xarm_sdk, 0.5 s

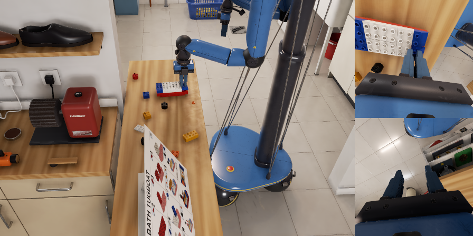R 236 -218 157, 0 0 -100, 0 100 0, 50. L 383 200 67, 0 0 -100, -94 -35 0, 9. Base. Camera 100 1519 1034, 17 -73 -67, -97 -23 0
right.set_servo_cartesian([236.5, -217.6, 156.8, 180.0, 0.1, -179.7])
right.set_gripper_position(448)
left.set_servo_cartesian([382.7, 199.9, 66.8, -179.8, 0.1, -69.6])
left.set_gripper_position(78)
base.move(0.0, 0.0, 0.0)

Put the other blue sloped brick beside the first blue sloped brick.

right.set_servo_cartesian([236.6, -217.6, 156.8, 180.0, 0.1, -179.7])
left.set_servo_cartesian([383.5, 199.5, 60.8, -179.8, 0.0, -69.6])
left.set_gripper_position(214)
base.move(0.0, 0.1, 0.0)
